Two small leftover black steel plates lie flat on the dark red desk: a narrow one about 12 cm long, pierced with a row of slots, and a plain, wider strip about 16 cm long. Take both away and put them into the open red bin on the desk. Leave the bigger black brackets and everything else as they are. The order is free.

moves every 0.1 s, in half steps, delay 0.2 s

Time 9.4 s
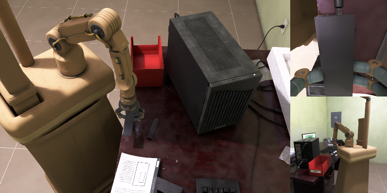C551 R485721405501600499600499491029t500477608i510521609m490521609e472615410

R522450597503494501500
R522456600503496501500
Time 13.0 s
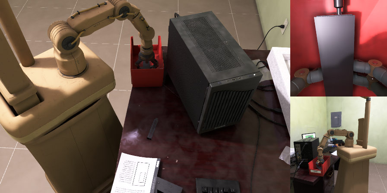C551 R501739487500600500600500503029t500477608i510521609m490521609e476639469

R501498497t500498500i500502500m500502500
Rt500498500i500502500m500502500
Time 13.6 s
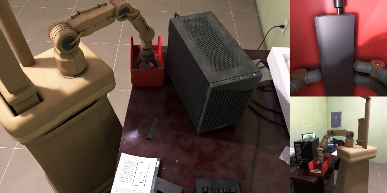C551 R501739487500600500600500503038t500473608i510525609m490525609e476639469

hold
R502490499
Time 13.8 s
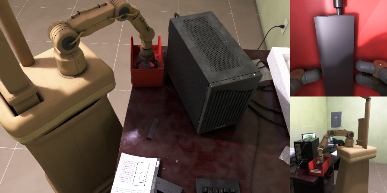C551 R501739487500600500600500503042t500471608i510527609m490528609e476639469

R502474499
R502452499
R502428499
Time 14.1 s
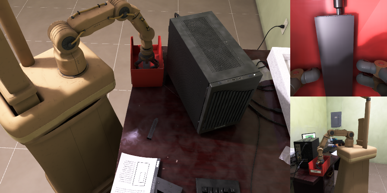C551 R501737487500600500600500503042t500471608i510527609m490528609e476636469

R500412493500502500500t500507500i500495500m500495500
R501404483500506500500
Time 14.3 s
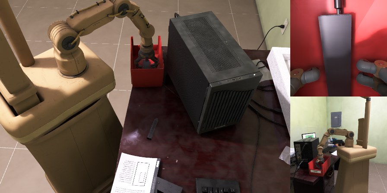C551 R501731488500600500600500503042t500471608i510527609m490528609e475630468

R505410462498510501500i500495500m500495500
R506426433499514503500m500496500
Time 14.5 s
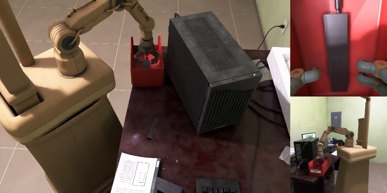C551 R501723487501600500600499502041t500472608i510527609m490527609e474625467

R508446410499516503500t500498500i500499500m500499500
R508466399498514501500t500502499i500497499m500497499
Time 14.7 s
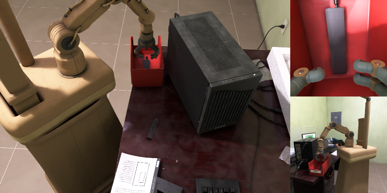C551 R502713483501600500600499499032t500477608i510523609m490524609e472617463

R509484393498512501500t500501500i500499500m500499500
R511496392498512501500t500502499i500497499m500497499
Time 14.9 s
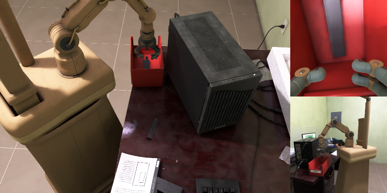C551 R502706471500600501600500492031t500477608i510522609m490522609e470608453

R511508392498512501500t500500501i500500501m500500501
R509518393497512499500i500501501
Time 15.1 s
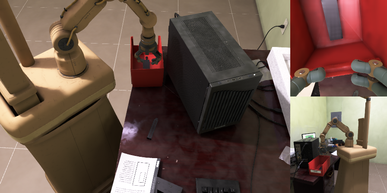C551 R503704459500600501599500487028t500478608i510521608m490521609e471606447

R509526393497512499500
R509532393497510499500
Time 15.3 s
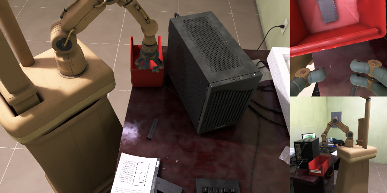C551 R504705451500600501599500484027t500478608i510520608m490520608e472606444

R509538396498510501500
R508542399498510501500
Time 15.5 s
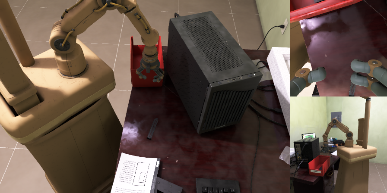C551 R505708436500600501598500479029t500478609i510521609m490521609e475609434

R509546400497510499500
R509548405497510499500
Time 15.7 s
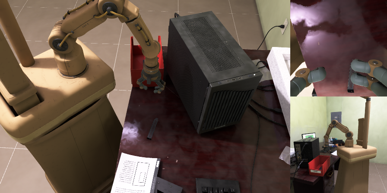C551 R506713425500600501597501475029t500478609i510521609m490521609e477613427

R508544415497508499500
R506536430497506499500
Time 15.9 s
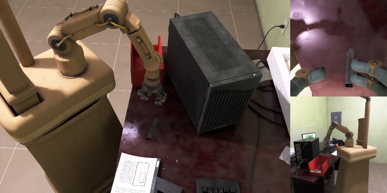C551 R507718414500600501596501471029t500478609i510521609m490521609e478618420

R503526456497504499500
R503512482
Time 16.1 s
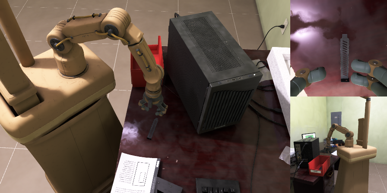C551 R507721407500600501595501469029t500478609i510521609m490521609e479621417

hold
hold
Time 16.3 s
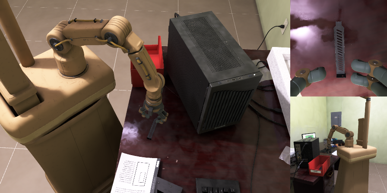C551 R507724401500600501595500467029t500478609i510521609m490521609e479625414

R500502500
hold
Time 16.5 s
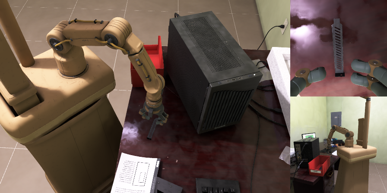C551 R508724401500600500595500467029t500478609i510521609m490521609e479625414

R500510500
R501528502
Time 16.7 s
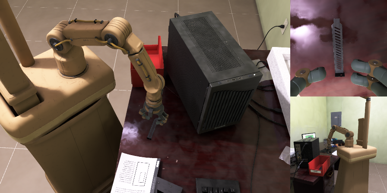C551 R508725401500600500595500468029t500478609i510521609m490521609e479625414

R503542501
R503548501
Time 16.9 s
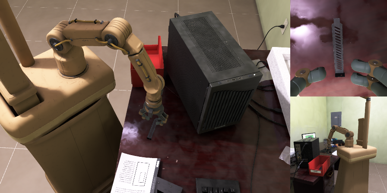C551 R507726401500600500595500467029t500478609i510521609m490521609e480627413

R501546502
R501538502
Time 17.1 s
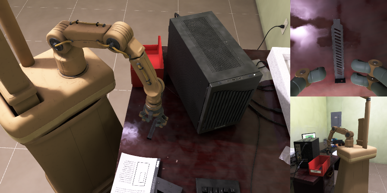C551 R508730401500600500595500467029t500478609i510521609m490521609e480629413

R500530500
R500522500
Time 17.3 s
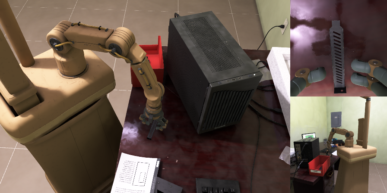C551 R508735401500600500595500467029t500478609i510521609m490521609e481634413

R503514501
R503506501
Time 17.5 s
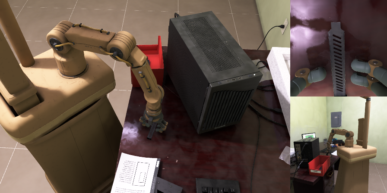C551 R507739401500600500595500467029t500478609i510521609m490521609e482638412

Rt500505500i500495500m500495500
hold
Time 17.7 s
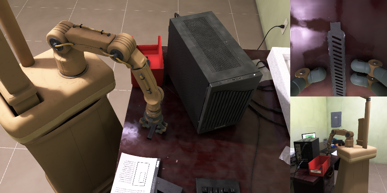C551 R508740401500600500595500467029t500478608i510521609m490521609e482638412

hold
Rt500503500i500496500m500496500
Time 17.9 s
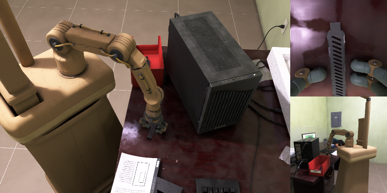C551 R508740401500600500595500467028t500478608i510520609m490520609e482638412

Ri500496501m500496501
Rt500502501i500496501m500496501
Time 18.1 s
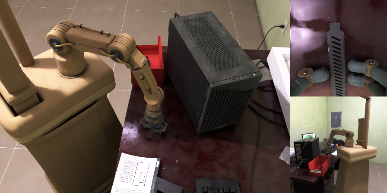C551 R508740401500600500595500467021t500482608i510517609m490517609e482638412

Rt500503501i500496501m500496501
Rt500504500i500495500m500495500
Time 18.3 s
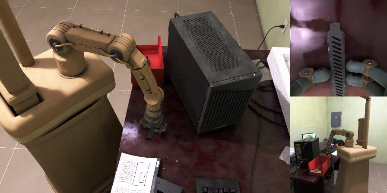C551 R508740401500600500595500467018t500483608i510515609m490515609e482638412

Rt500504500i500495500m500495500
Rt500500499i500499500m500499500
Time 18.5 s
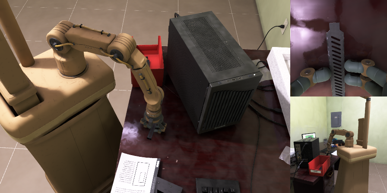C551 R508740401500600500595500467014t500484608i510513609m490513609e482638412

Rt500502498i500498498m500498498
Rt500503498
Ri500498499m500498499
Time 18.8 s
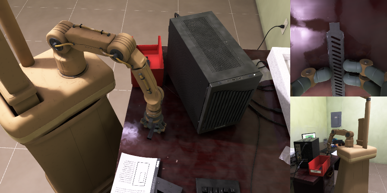C551 R508740401500600500595500467013t500484608i510512609m490512609e482638412

hold
hold
R500492500
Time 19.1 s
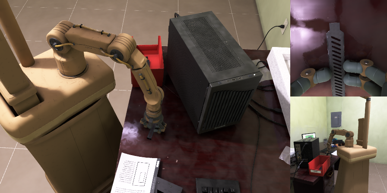C551 R508740401500600500595500467013t500484607i510512608m490512608e482638412

R499480503
R501464509500496500500
R499450517500492500500t500504499i500496499m500496499
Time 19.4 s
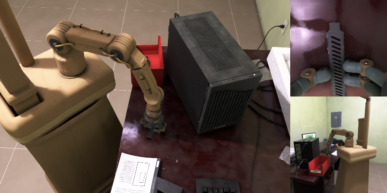C551 R508740401500600500595500467013t500485608i510512609m490512609e482638412

R498438532500490500500t500505498
R497432549501490502500i500495498m500495498
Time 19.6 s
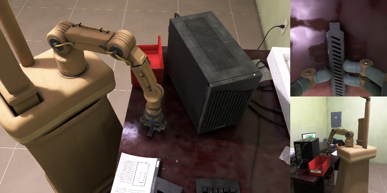C551 R508736402500600500595500469013t500485608i510512609m490512609e482634413

R495432564501490502500t500506497m500495498
R494436574500490500500
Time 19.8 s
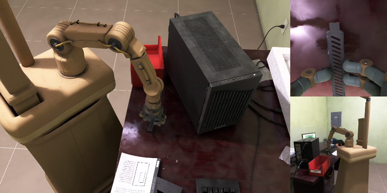C551 R507729405501600500596499472013t500485608i510512609m490512609e481627416

R494442581501488502500
R494446586501488502500
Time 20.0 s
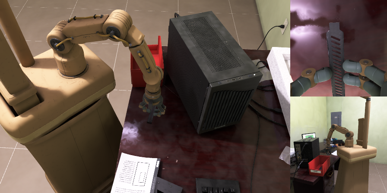C551 R507721412500600500597500476013t500485608i510512609m490512609e479620420

R494452589501490502500
R494458593501490502500
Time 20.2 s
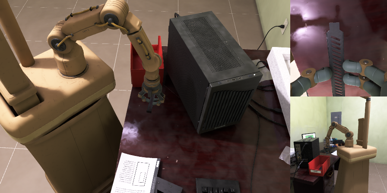C551 R506713423500600499598500482013t500485608i510512609m490511609e476611430

R495466595503490501500
R494472597503490501500
